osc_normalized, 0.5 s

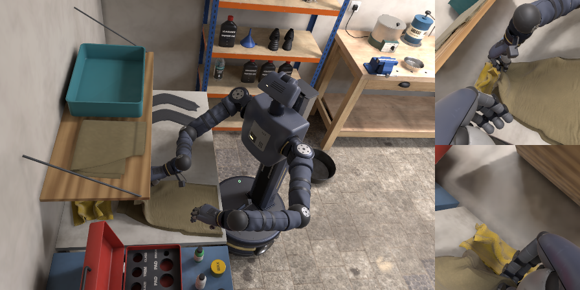R 716 -77 894, 42 -15 -89, 85 -29 45, 0, tips 14 43 122, 19 55 126, 5 55 125, -13 49 122, -28 50 109. L 613 250 1003, 4 -14 -99, -26 95 -14, 50, tips 15 -15 124, 21 -79 125, 4 -79 125, -12 -80 122, -28 -81 109. Base. Camera 1112 750 2204, -47 -49 -73, -80 58 13

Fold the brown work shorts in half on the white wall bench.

[0.260, -0.147, -0.218, 0.064, 0.164, -0.015, 1.00, 0.000, 0.000, 0.000, 0.000, 0.000, 0.000, 0.000, 0.000, 0.000, 0.000, 0.000, 0.000, 0.000, 0.000, 0.000, 0.000, 0.000, 0.000, 0.000, 0.000, 0.000, -0.04, 0.000, 0.000, 0.000, 0.000, 0.000, 0.000, 0.000, 0.000, 0.000, 0.000, 0.000, 0.000, 0.000, 0.000, 0.000, 0.000, 0.000, 0.000]
